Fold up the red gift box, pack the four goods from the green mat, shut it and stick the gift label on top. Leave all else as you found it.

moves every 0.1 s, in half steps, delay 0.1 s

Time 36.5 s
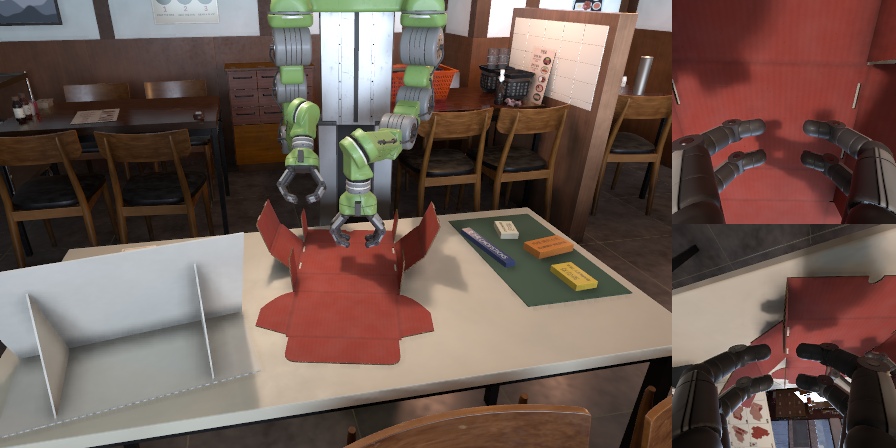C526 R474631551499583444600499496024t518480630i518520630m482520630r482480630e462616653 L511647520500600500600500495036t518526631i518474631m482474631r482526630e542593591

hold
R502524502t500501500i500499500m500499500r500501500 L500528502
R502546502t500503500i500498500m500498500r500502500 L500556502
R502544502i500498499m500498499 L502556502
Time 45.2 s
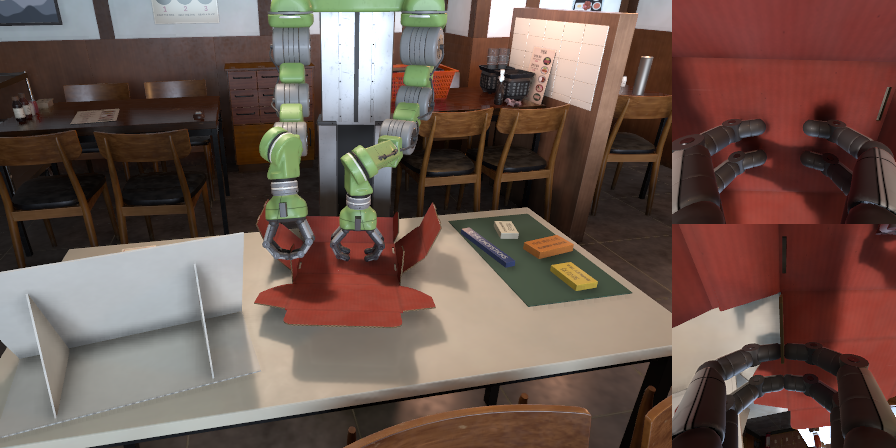C526 R472638488507594468600491498000t519492630i518506630m482505630r482494629e465596582 L511657520499600498600501495036t519526630i518474630m482474631r482526630e543597591

R507494554488500502500 Lt500503503i500490507
R505502556490500500500
R505510556490500500500
R505518554490500500500 Li500489507
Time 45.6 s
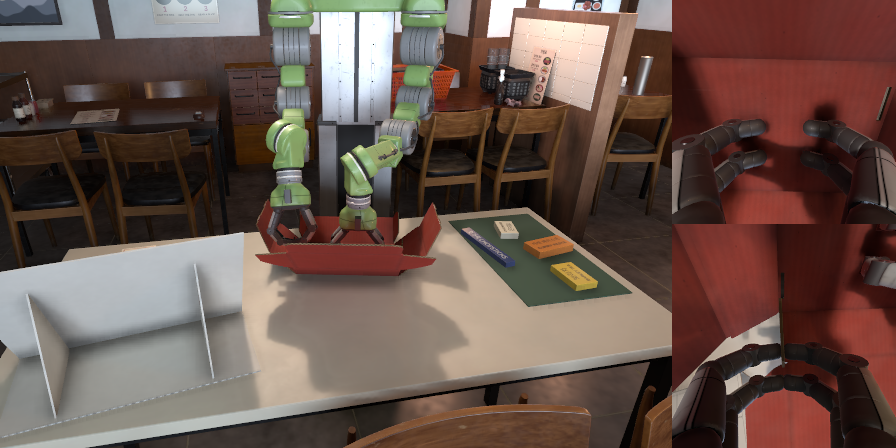C526 R473636499507591459600492498000t519492630i518506630m482505630r482494629e466605595 L511657520499600498600501495036t519526630i518474630m482474631r482526630e543597591

R503524552490500500500 Lt499503502
R502532548490500500500 Lm500495502
R503536542490500500500
R502540534494500499500
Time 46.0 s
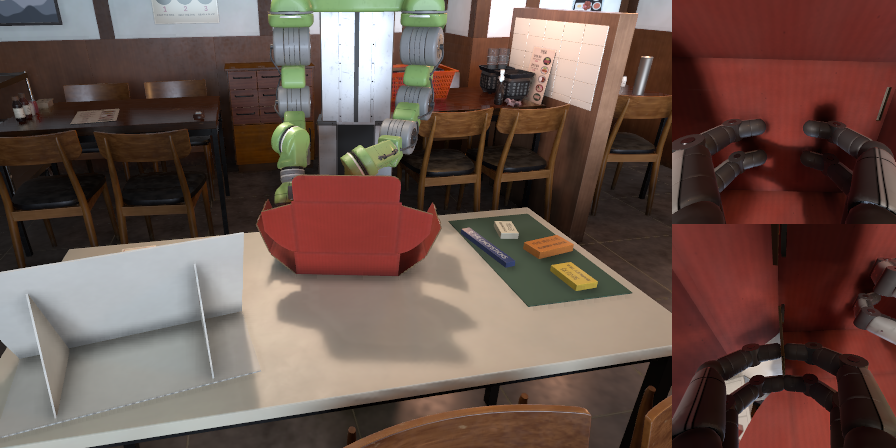C526 R474640509506587450600493499000t519492631i518506630m482505628r482494628e466612609 L511657520499600498600501495036t518526630i518474630m482474631r482526630e543597591

R502540526498500500500
R501538516
R501532506504500499500 Lt500503502i500488506
Lm500497502
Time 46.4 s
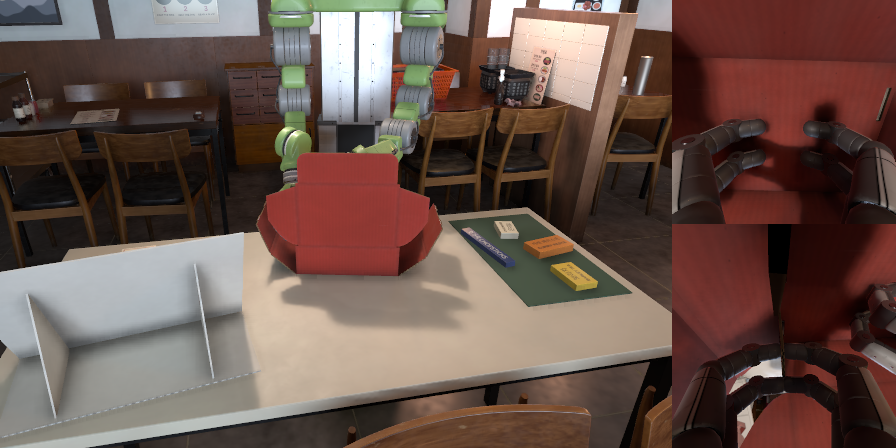C526 R474642513506584446600493500000t519492631i518506631m482505626r482494626e465616618 L511657520499600498600501496036t518526630i518474630m482473631r482526631e542597591

hold
Lt501503502i500491506r500502503
L503506508t500496501i500503502m500504500r500496501
L503462506i500505501m500505500r500495501
L503420508493500497500t500495499i500506499m500506499r500495499
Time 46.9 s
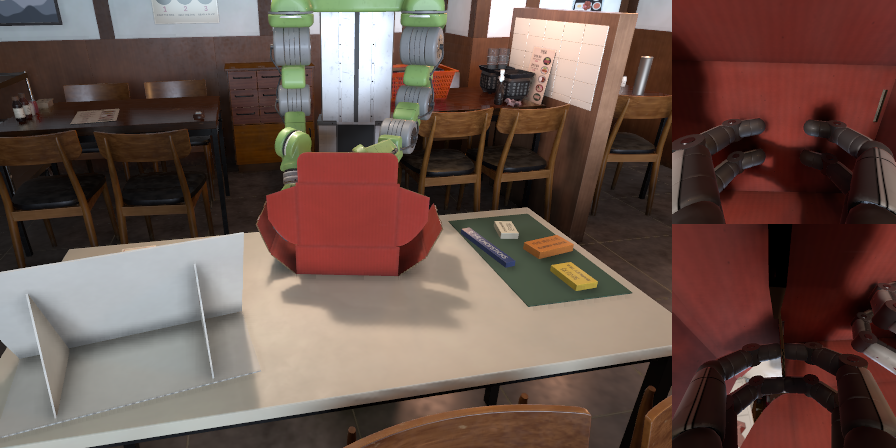C526 R474642513506584446600493500000t519492631i518506631m482505626r482494626e465616619 L511657521499600500600501496035t518525631i518474632m482474632r482525632e543597591

L509392515482500499500t500497499m500505499
L521400527474500500500t500500499i500504498m500503499r500496498
L534410531470500501500t500497498i500509496m500508496r500491496
L556434531468500501500t500499500i500501500m500501500r500499500
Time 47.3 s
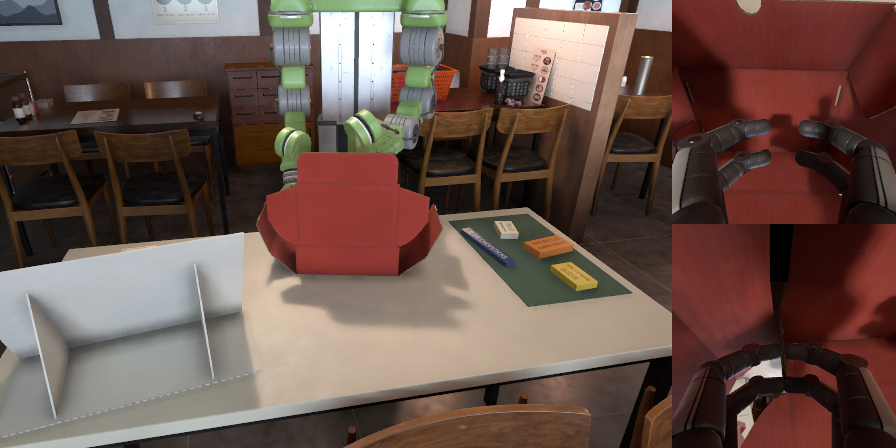C526 R474642513506584446600493500000t519492631i518506631m482505626r482494626e465616619 L514636525499599485600500495026t518522630i518480630m482479630r482520630e545595599

L579456533465500500500t500498500i500504499m500505499r500496499
L589474532465500500500t500500501i500496502m500497502r500504502
L586480530467500499500e549530597
L567488523476500500500e536518581
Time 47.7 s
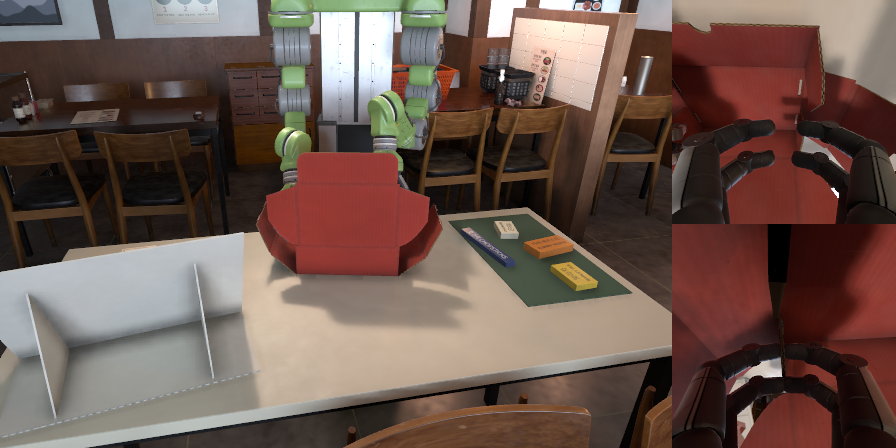C526 R474642513506584446600493500000t519492631i518506631m482505626r482494626e465616619 L530627531498592461600501495021t518520630i518483630m482482630r482517630e555602617

L541492513484500501500e521508551
L519496503r500501500e508506525
L506500499498500498500e503502508
Le500500502
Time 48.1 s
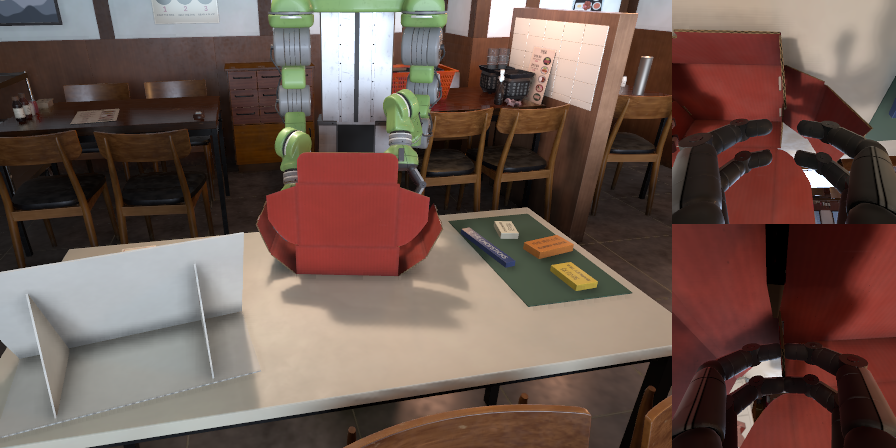C526 R474642513506584446600493500000t519492631i518506631m482505626r482494626e465616619 L538625533497587451600501495024t518520630i518480631m482480630r482520631e560605629

hold
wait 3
L497506494
hold
L499504494
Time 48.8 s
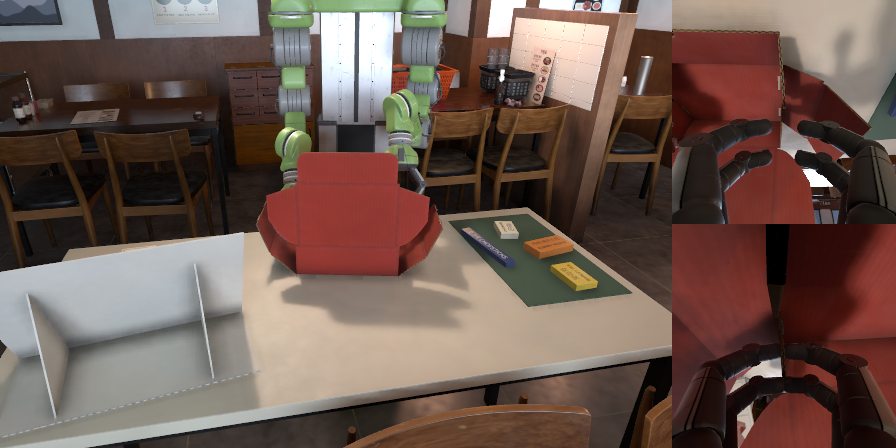C526 R474642513506584446600493500000t519492631i518506631m482505626r482494626e465616619 L538625533497587451600500495024t518520630i518480631m482480630r482520630e560605629

hold
hold
L500506498t500499500i500501500
L500532498m500501500r500499500
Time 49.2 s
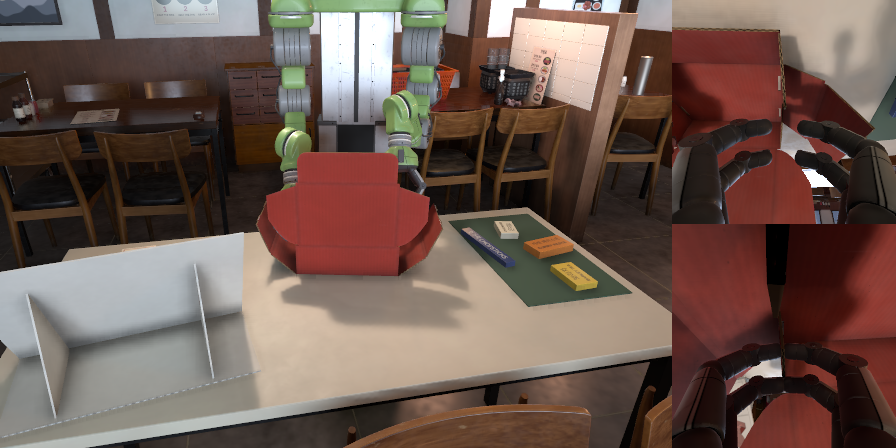C526 R474642513506584446600493500000t519492631i518506631m482505626r482494626e465616619 L538625533497587451600500495024t518520630i518480631m482480630r482520630e560605629

L500558498t500497500i500503500m500503500r500497500
L500554498t500498499i500502499m500503499r500497499
L500534498t500495498i500507497m500507497r500493497
L498516498t500501500i500502500m500501500r500499500
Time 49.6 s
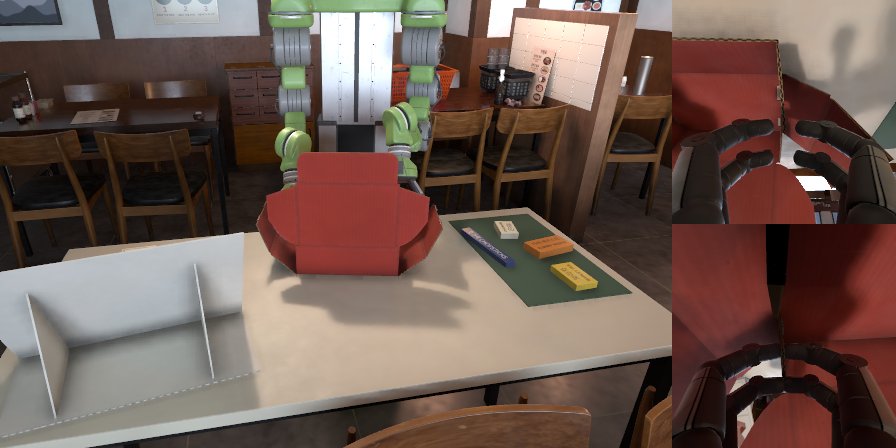C526 R474642513506584446600493500000t519492631i518506631m482505626r482494626e465616619 L538634533498587451600500495020t518518630i518482630m482482630r482518630e561608631

Lt500497499i500506498m500505498r500495498
Lt500501502i500497502m500498502r500502502
L500502498t500499501i500501501m500501501r500499501
Lt500496501i500503502m500503502r500497502
L499502496
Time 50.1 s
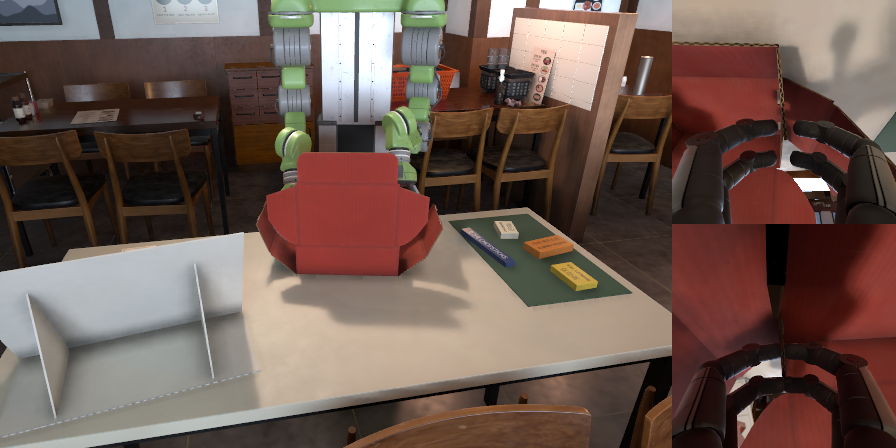C526 R474642513506584446600493500000t519492631i518506631m482505626r482494626e465616619 L538636533497587451600500495015t518516630i518485630m482485630r482515630e561608632

Lt500495500i500505500m500505500r500495500
Lt500496500i500505500m500505500r500495500
Lt500496500i500505500m500505500r500495500
Lt500496500i500505500m500505500r500495500
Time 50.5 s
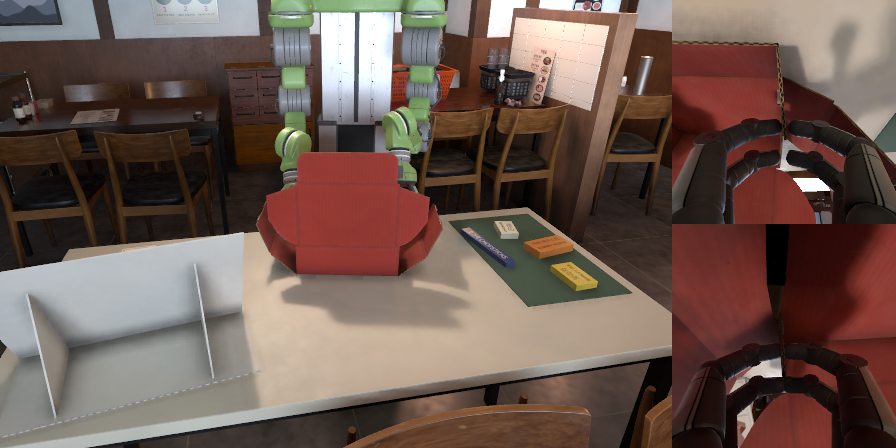C526 R474642513506584446600493500000t519492631i518506631m482505626r482494626e465616619 L538636533497587451600500495004t518511630i518491631m482490631r482510631e561608632

Lt500501500i500501500m500501500r500499500
Lt500498498i500506496m500505497r500495497
Lt500494495i500511492m500510493r500490493
Lt500491494i500514490m500513491r500487491
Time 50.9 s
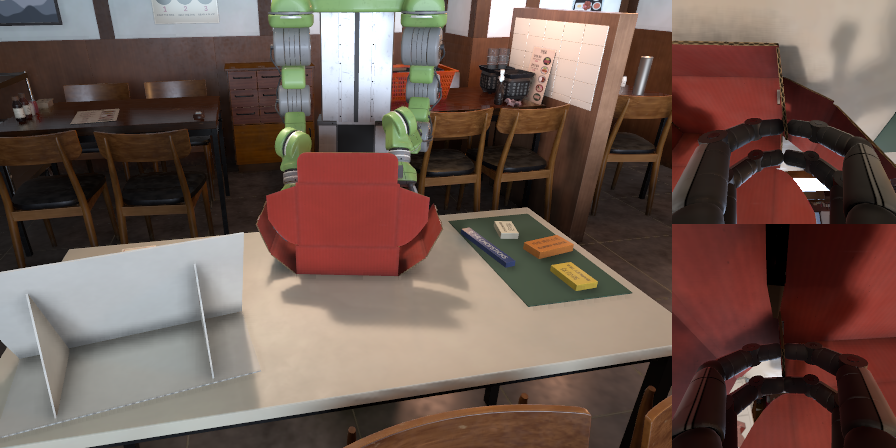C526 R474642513506584446600493500000t519492631i518506631m482505626r482494626e465616619 L538636533497587451600500495001t518510631i518493631m482493631r482507631e561608632

hold
Lt500491495i500514491m500513492r500487492
hold
hold
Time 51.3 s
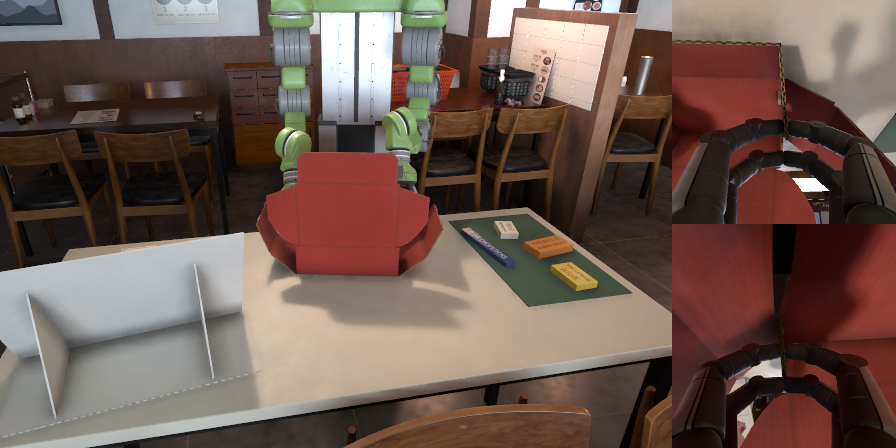C526 R474642513506584446600493500000t519492631i518506631m482505626r482494626e465616619 L538636533497587451600500495000t518508630i518494630m482494630r482506630e561608632

L499502496
hold
L499504492
L497506484
L495512472
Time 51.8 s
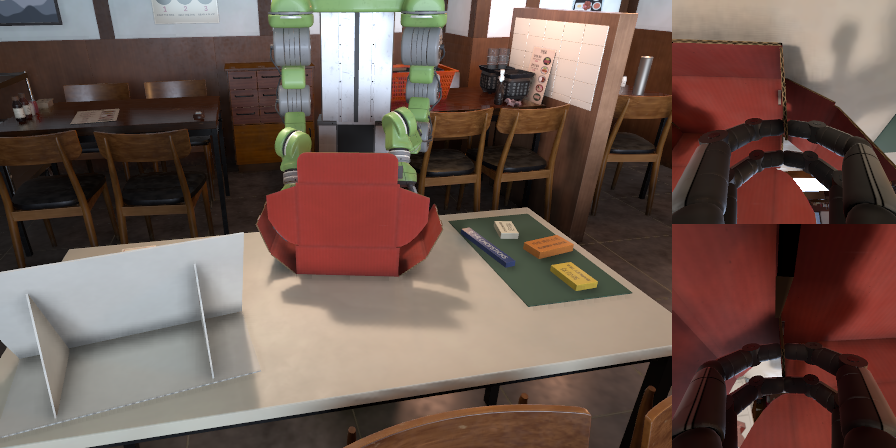C526 R474642513506584446600493500000t519492631i518506631m482505626r482494626e465616619 L538636532497587451600500495000t518508630i518493630m482494630r482506630e561608631

L494518463
L493524459
R500526498 L491530459
L494534465
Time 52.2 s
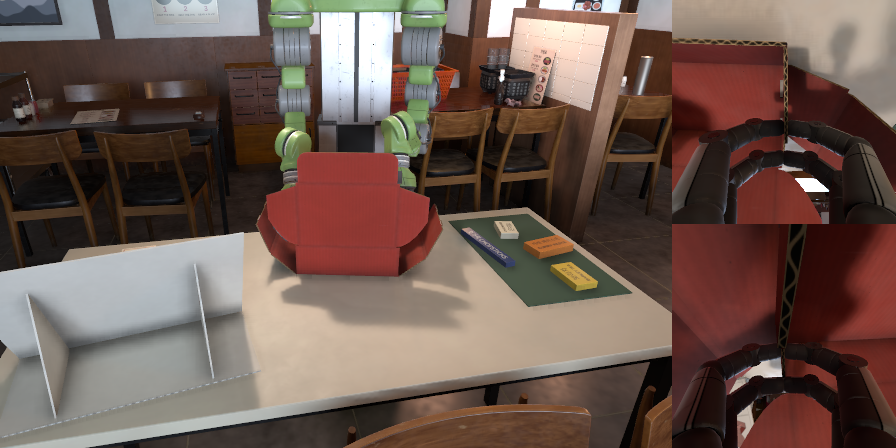C526 R474642513506584446600493500000t519492631i518506631m482505626r482494626e465616619 L536638526497587451600500495000t518508630i518494629m482494630r482506630e559608625

L497536468
L498534474
L499532480
L500528488
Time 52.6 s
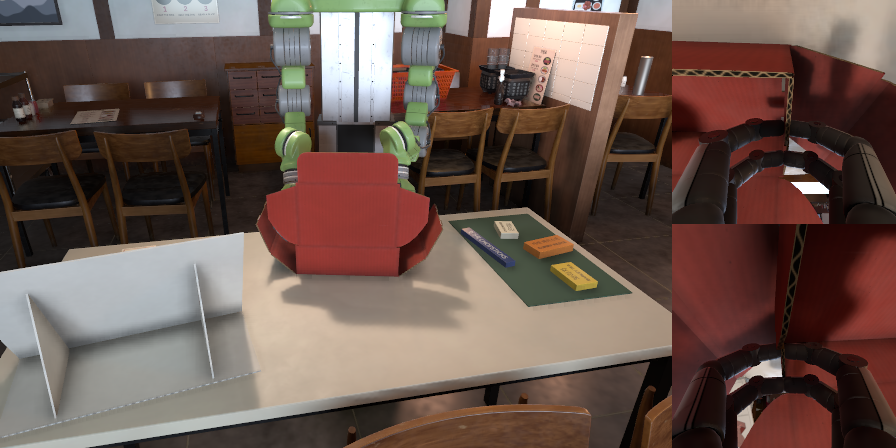C526 R474642513506584446600493500000t519492631i518506631m482505626r482494626e465616619 L535643519497587451600500495000t518508630i518494629m482494630r482506630e558609620

L499524492
hold
L499522494t500491494i500513493
hold
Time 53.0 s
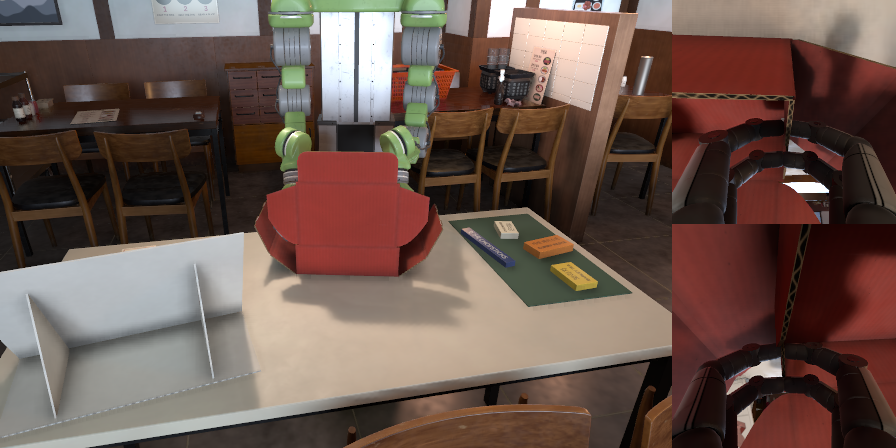C526 R474642513506584445600493500000t519492631i518506631m482505626r482494626e465616619 L535645518497587450600500495000t518508630i518494629m482494629r482505628e558610620

hold
R500520498t500505497i500492496m500493499r500507499
R500516498t500499500i500499500m500499500r500501500
R500512498i500501500m500501500r500499500
R500508498t500498500i500501499
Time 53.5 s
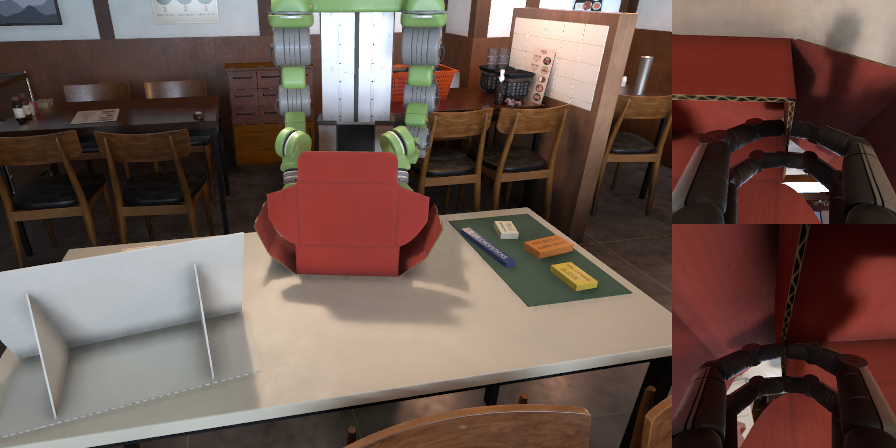C526 R474642514506584446600493500000t519492631i518507632m482505627r482494626e465616619 L535645518497587450600500495000t518508630i518494629m482494628r482505628e558610620

R500502500t500498500i500502499m500502501r500498501
R498492502504500499500t500497500i500502499m500503501r500497501
R490454512512500500500t500492499i500511498m500510502r500491502
R479418522520500501500t500498499i500504499m500505502r500495502
